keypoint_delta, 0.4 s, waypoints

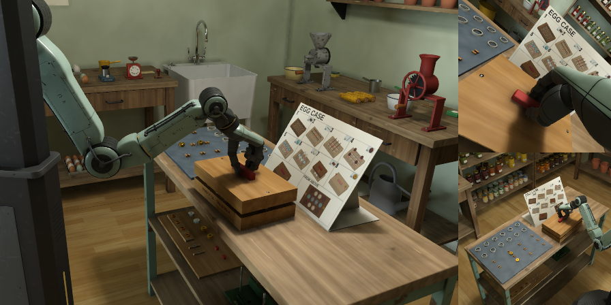R 65 554 1268, 0 100 0, 87 0 49, 16, tips 20 39 148, 31 74 149, 9 74 149, -14 52 68. Base. Camera 674, 1 37 93, 100 -4 0

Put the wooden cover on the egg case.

R500500500512501508487501495t502526490i498486495m499486494r500500500 B499500500
